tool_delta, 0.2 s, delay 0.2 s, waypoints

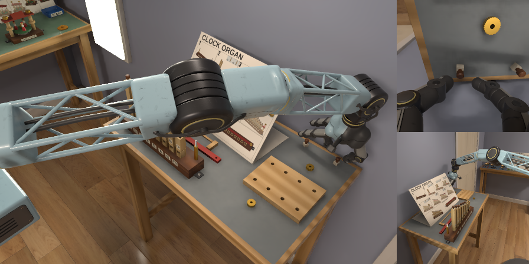R 445 743 701, 15 96 22, -66 -7 75, 30, tips 0 -28 176, 30 125 156, 0 25 178, -30 125 157. Camera 796, 0 68 73, 100 0 0

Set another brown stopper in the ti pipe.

R509495512500500501489t500506500i500501500m500495500r500499500
